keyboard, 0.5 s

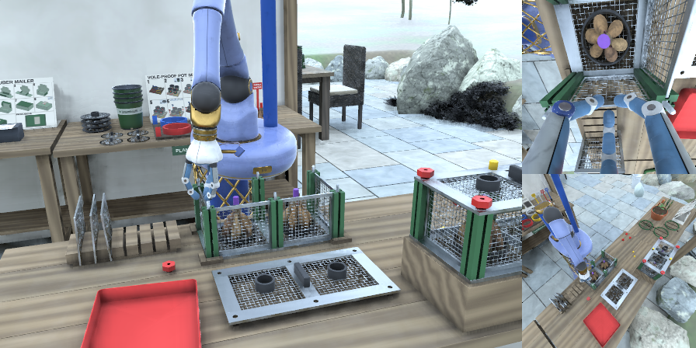R -162 440 1125, -9 100 -1, -31 -4 -95, 18, tips 0 -17 147, 15 9 146, -15 9 147. Base. Camera 584, -1 33 94, 100 3 0

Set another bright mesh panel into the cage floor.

> a97 r38 s11 x1
